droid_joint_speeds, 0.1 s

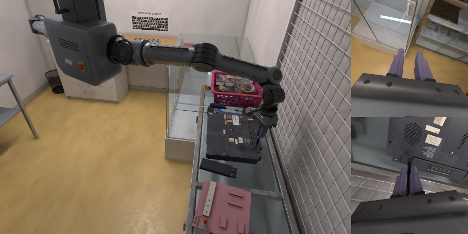R joints -23 102 -20 45 -65 37 94, 209 -851 1081, 0 -1 -100, 65 76 -1, 9. L joints 60 83 -64 123 -43 9 -105, 478 259 1164, 43 -61 -67, -82 -57 0, 26. Torso joints 544. Base. Camera -663 -917 1758, 68 42 -60, 53 -84 2

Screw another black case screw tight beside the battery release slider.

[0.06, -0.19, 0.45, -0.19, -0.37, -0.37, 1.70, 1.00, 0.00, 0.01, 0.00, 0.01, 0.00, 0.00, 0.00, 0.72, 0.000, 0.000, 0.000, 0.00]
